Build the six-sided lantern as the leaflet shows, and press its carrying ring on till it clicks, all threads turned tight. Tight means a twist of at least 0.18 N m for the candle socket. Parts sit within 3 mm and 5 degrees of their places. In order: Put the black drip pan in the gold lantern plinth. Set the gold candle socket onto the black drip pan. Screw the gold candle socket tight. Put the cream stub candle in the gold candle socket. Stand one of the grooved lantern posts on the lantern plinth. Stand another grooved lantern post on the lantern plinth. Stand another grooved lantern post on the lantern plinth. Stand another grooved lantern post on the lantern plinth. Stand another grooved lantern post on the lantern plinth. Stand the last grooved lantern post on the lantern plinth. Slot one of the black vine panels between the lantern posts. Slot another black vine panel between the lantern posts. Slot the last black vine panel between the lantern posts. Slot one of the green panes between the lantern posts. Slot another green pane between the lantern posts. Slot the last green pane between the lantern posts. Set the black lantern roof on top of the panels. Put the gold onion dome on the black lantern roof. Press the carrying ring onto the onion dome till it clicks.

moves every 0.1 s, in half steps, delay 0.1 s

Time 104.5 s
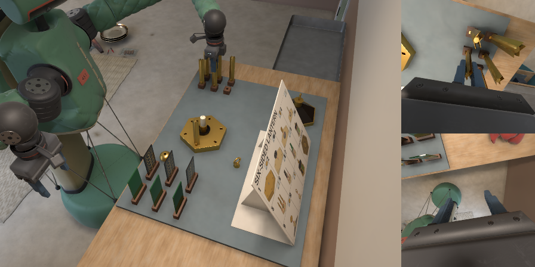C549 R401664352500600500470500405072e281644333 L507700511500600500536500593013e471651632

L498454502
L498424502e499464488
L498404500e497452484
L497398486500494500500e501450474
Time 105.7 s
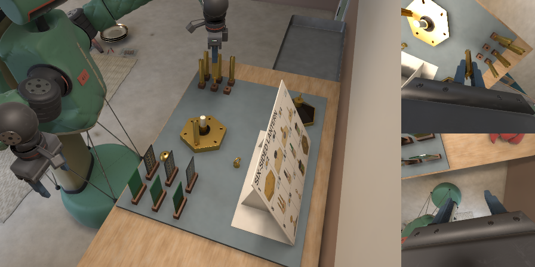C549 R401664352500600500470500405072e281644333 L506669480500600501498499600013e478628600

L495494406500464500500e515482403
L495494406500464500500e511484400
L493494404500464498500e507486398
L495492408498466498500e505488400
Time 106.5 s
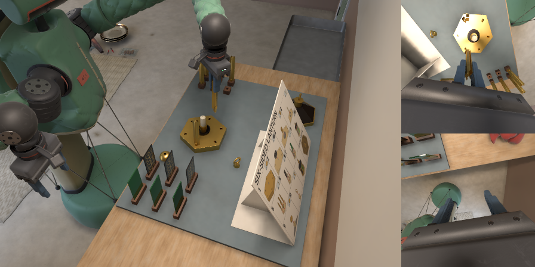C549 R401664352500600500470500405072e281644333 L505669438499600501447499585013e480622560

L496558452498482498500e507528442
L497560478500490500500
L498544494
L498520502
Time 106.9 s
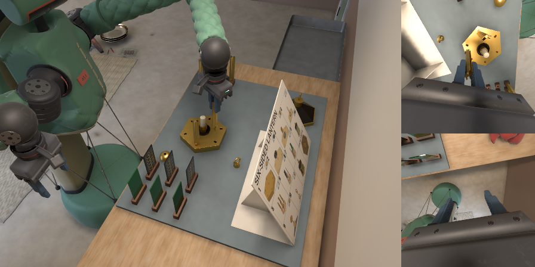C549 R401664352500600500470500405072e281644333 L505680429500600501437499578013e481625553

L496504502
L496496502
hold
L498500502
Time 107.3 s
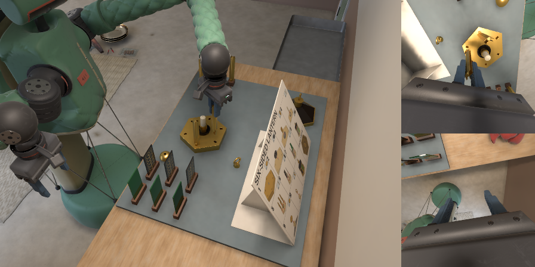C549 R401664352500600500470500405072e281644333 L505683428500600501437499578013e481627553

L498514502
L498530502498500498500
L498538502e506520490
L498534502e505518488
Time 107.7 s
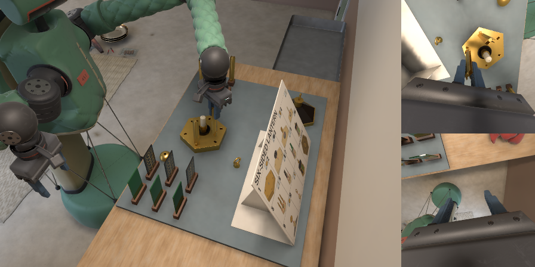C549 R401664352500600500470500405072e281644333 L505688428500600500437500578013e482630554

L498522502e505516488
L498514502
L498508502
L498508504
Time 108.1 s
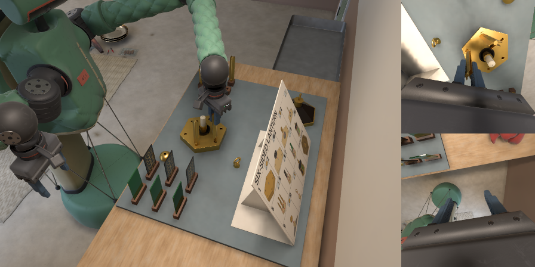C549 R401664352500600500470500405072e281643333 L505693428501600500437500578013e483632554

hold
L498498502
hold
hold
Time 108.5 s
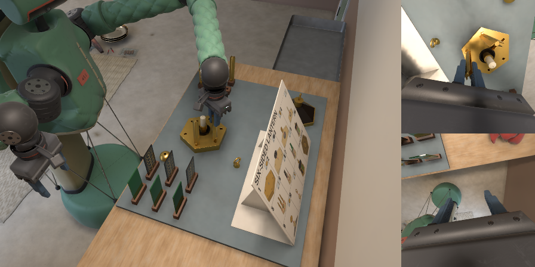C549 R401664352500600500470500405072e281643333 L505695428500600500437500578013e483632554

L498504502
L498510502
L498514502
L498512502
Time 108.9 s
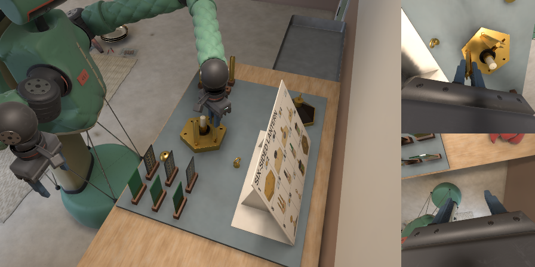C549 R401664352500600500470500405072e281643333 L505697428500600500437500578013e484634553

hold
hold
L500498502500500500517
hold
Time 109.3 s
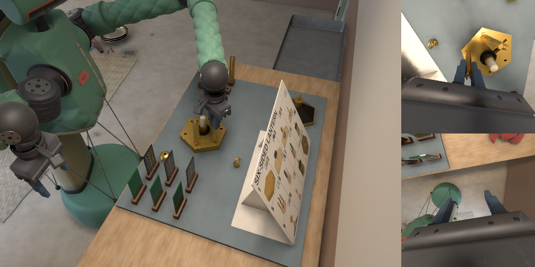C549 R401664352500600500470500405072e281643333 L505698428500600500437500578013e484635553

hold
hold
hold
hold
